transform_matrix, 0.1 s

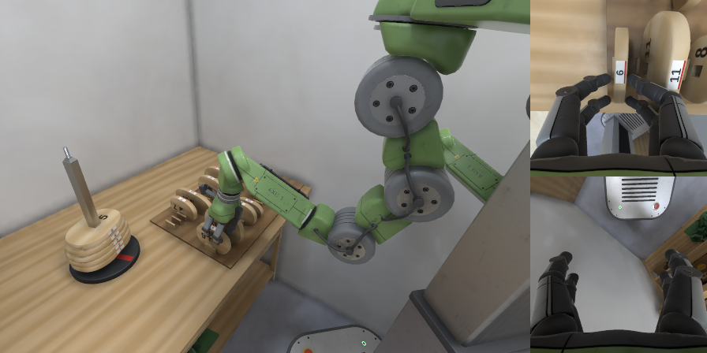R 260 -142 131, 0 0 -100, 0 100 0, 126, tips 18 -74 147, 18 74 147, -18 74 147, -18 -74 147. L 269 470 98, 13 15 -98, 75 -66 0, 22, tips 18 19 146, 18 -19 146, -18 -19 146, -18 19 146. Base. Camera -273 480 637, 82 -20 -53, -19 -98 8
right matrix: -1.000 0.001 0.000 0.260 0.001 1.000 0.000 -0.142 0.000 0.000 -1.000 0.131; gripper: 0.126; thumb: 0.018 -0.074 0.147; index: 0.018 0.074 0.147; middle: -0.018 0.074 0.147; ring: -0.018 -0.074 0.147
left matrix: 0.649 0.750 0.130 0.269 0.734 -0.662 0.153 0.470 0.201 -0.004 -0.980 0.098; gripper: 0.022; thumb: 0.018 0.019 0.146; index: 0.018 -0.019 0.146; middle: -0.018 -0.019 0.146; ring: -0.018 0.019 0.146
base: 0.000 0.000 0.000

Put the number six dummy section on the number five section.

left matrix: 0.649 0.750 0.130 0.269 0.734 -0.662 0.154 0.470 0.202 -0.004 -0.979 0.095; thumb: 0.018 0.018 0.146; index: 0.018 -0.018 0.146; middle: -0.018 -0.018 0.146
